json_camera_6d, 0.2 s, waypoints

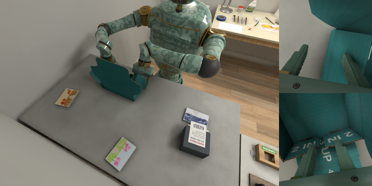R -202 -120 878, -6 65 76, -50 64 -59, 35. L 5 -48 775, -15 81 56, -89 -36 28, 65. Base. Camera 707, 0 -60 -80
{"right": {"position": [-0.202, -0.120, 0.878], "rotation": [0.866, 0.409, -0.288, -0.497, 0.639, -0.587], "gripper": 0.035}, "left": {"position": [0.005, -0.048, 0.775], "rotation": [-0.432, 0.457, -0.778, -0.889, -0.363, 0.281], "gripper": 0.065}, "base": [0.000, 0.000, 0.000]}

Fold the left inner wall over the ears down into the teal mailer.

{"right": {"position": [-0.202, -0.113, 0.886], "rotation": [0.867, 0.405, -0.291, -0.496, 0.650, -0.575], "gripper": 0.036}, "left": {"position": [-0.012, -0.037, 0.801], "rotation": [-0.425, 0.423, -0.800, -0.878, -0.408, 0.251], "gripper": 0.066}, "base": [0.000, 0.000, 0.000]}
